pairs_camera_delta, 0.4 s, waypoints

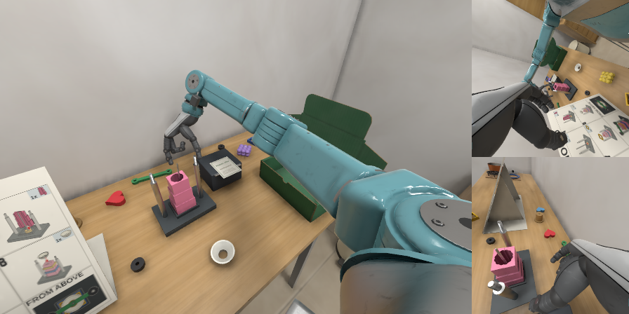R -159 4 586, 22 96 16, -96 19 21, 55, tips 15 -1 124, 15 94 125, 6 44 74. L -355 69 118, -30 51 81, -76 39 -53, 54, tips 15 -12 124, 21 -81 125, 4 -82 125. Base. Head -45 37. Camera 479, 0 -80 -60

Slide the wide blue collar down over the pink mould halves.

R: position x=+25 y=-18 z=+49 rotation rx=+3.3 ry=+23.8 rz=+9.4 grip=-1 thumb thumb_x=+0 thumb_y=+0 thumb_z=+0 index index_x=+0 index_y=+0 index_z=+0 middle middle_x=+0 middle_y=+0 middle_z=-1 | L: position x=+0 y=+0 z=+0 thumb thumb_x=+0 thumb_y=+0 thumb_z=+0 index index_x=+0 index_y=+0 index_z=+0 middle middle_x=+0 middle_y=+0 middle_z=+0 | head pan=+0.1 tilt=+0.0
